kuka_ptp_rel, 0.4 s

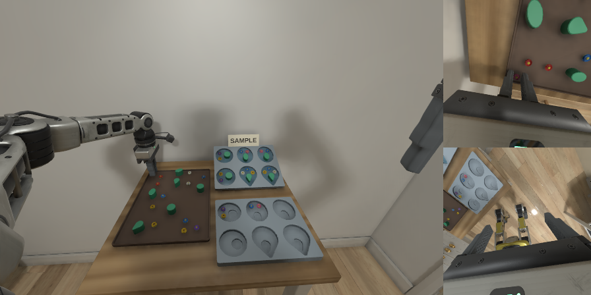R joints 141 37 -102 102 -47 101 -115, 344 -138 334, 0 0 -100, 0 -100 0, 110. L joints 96 64 -110 63 99 -78 -63, 476 519 27, 0 0 -100, -87 -50 0, 17. Torso joints 330. Base. Camera 121 40 430, 78 39 -49, 44 -90 0

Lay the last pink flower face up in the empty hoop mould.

R: PTP_REL {A1 -0.03, A2 0.03, A3 -0.02, A4 0.06, A5 -0.03, A6 -0.05, A7 0.01}
L: PTP_REL {A1 -0.40, A2 -0.44, A3 -1.13, A4 -0.41, A5 0.72, A6 1.31, A7 -0.16}
